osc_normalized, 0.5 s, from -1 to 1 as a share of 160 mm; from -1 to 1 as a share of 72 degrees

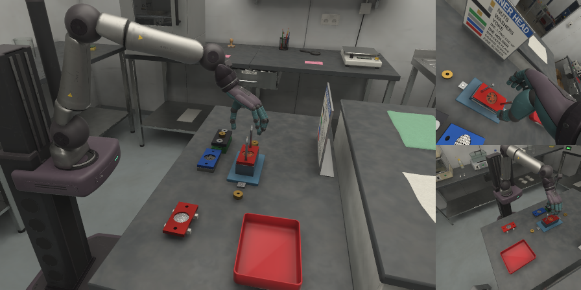R 626 53 155, -1 -6 -100, 100 -8 -1, 67, tips 15 6 124, 21 88 126, 4 88 126, -13 88 122, -27 89 109. Base. Camera 647 -813 573, -11 87 -49, 99 13 1

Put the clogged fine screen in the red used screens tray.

[0.010, -0.002, -0.430, 0.000, 0.000, 0.000, -0.35, 0.000, 0.017, 0.000, 0.000, -0.013, 0.000, 0.000, -0.016, 0.000, 0.000, -0.016, 0.000, -0.002, -0.011, 0.000, 0.000, 0.000, 0.000]
